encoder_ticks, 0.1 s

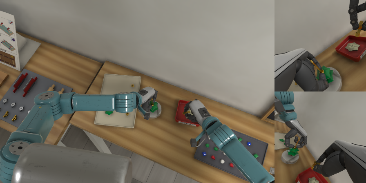R joints 67 51 -87 107 53 -21 35, 490 -93 1021, 11 41 -91, 75 56 34, 0, tips 15 38 124, 16 55 125, 6 45 62. L joints 51 29 -70 105 22 -71 74, 486 60 958, 1 -20 -98, -100 2 -2, 6, tips 18 -31 106, 18 -60 108, 6 -44 66. Torso joints 415. Base. Camera 68 -161 2038, 37 25 -89, 45 -89 -7
2812,2627,1062,3264,2648,1812,2450,0,15,38,124,16,55,125,6,45,62,2626,2383,1247,3241,2302,1242,2891,6,18,-31,106,18,-60,108,6,-44,66,415,0,0,2048

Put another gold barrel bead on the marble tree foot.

2812,2627,1062,3264,2648,1812,2450,1,17,47,121,18,46,122,6,45,62,2626,2383,1248,3242,2302,1242,2891,10,18,-29,106,17,-64,108,6,-44,71,415,0,0,2048
